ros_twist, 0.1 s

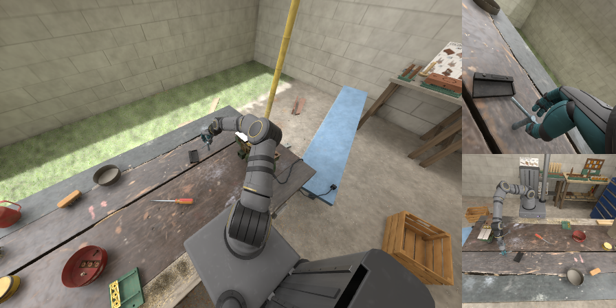R 585 -173 877, 0 0 -100, 97 24 0, 22, tips 13 22 104, 20 57 105, 5 57 105. Base. Head -38 52. Camera -1 111 1559, 49 -39 -78, -62 -78 0

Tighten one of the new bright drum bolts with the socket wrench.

twist: {linear: {x: -0.001, y: 0.001, z: -0.106}, angular: {x: 0.00, y: 0.00, z: 0.00}}
gripper: {position: 0.021}
thumb: {thumb_x: 0.000, thumb_y: 0.000, thumb_z: 0.000}
index: {index_x: 0.000, index_y: 0.000, index_z: 0.000}
middle: {middle_x: 0.000, middle_y: 0.000, middle_z: 0.000}
cmd_vel: {linear: {x: 0.000, y: 0.000}, angular: {z: 0.00}}
head: {pan: 0.00, tilt: 0.00}
